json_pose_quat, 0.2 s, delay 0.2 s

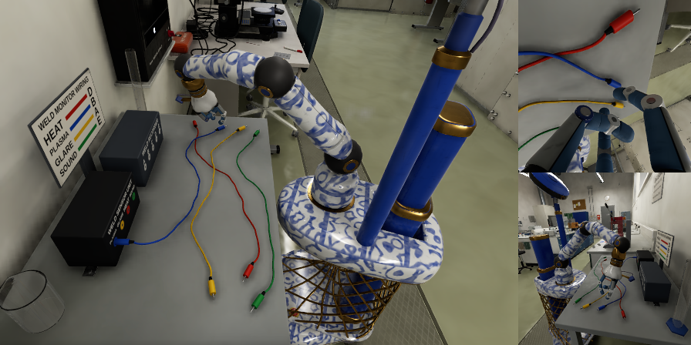R 542 -106 61, -17 -37 -91, -37 -84 41, 34, tips 0 29 102, 20 11 147, -20 11 146. Base. Camera 131 776 650, 19 -74 -65, -95 -30 7
{"arm": {"position": [0.542, -0.106, 0.061], "rotation": [0.202, 0.957, -0.203, -0.045], "gripper": 0.034, "thumb": [0.000, 0.029, 0.102], "index": [0.020, 0.011, 0.147], "middle": [-0.020, 0.011, 0.146]}, "base": [0.000, 0.000, 0.000]}

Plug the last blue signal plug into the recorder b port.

{"arm": {"position": [0.545, -0.131, 0.058], "rotation": [0.200, 0.946, -0.250, -0.054], "gripper": 0.033}}
